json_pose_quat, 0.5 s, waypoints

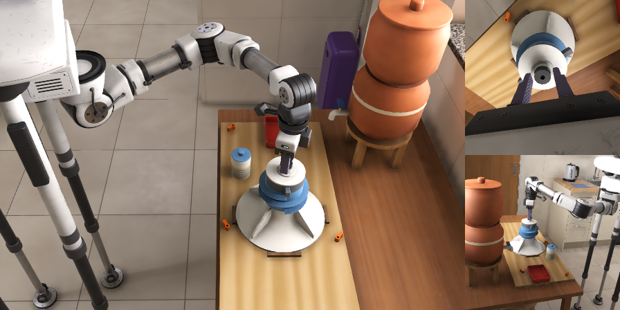R 688 -245 239, -1 0 -100, 60 80 0, 40. Camera 326 -967 1078, 20 67 -72, 96 -29 1
{"arm": {"position": [0.688, -0.245, 0.239], "rotation": [0.004, -0.313, -0.950, 0.000], "gripper": 0.040}}

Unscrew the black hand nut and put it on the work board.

{"arm": {"position": [0.687, -0.245, 0.239], "rotation": [0.004, -0.522, -0.853, 0.000], "gripper": 0.023}}
